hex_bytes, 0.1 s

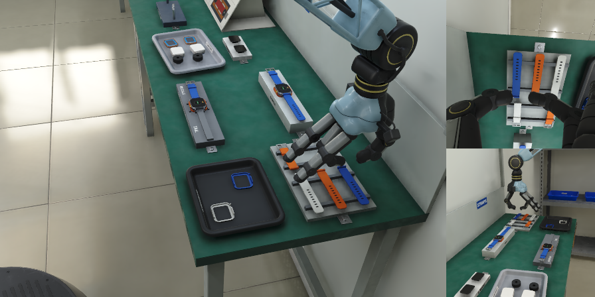R 278 638 723, 0 100 0, -97 0 -26, 26, tips 0 -26 158, 30 125 157, 0 24 160, -30 124 157. Camera 712, 2 64 76, 100 -2 0

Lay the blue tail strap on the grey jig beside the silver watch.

8217EE846800800800D47800800800800800800800800800800800800
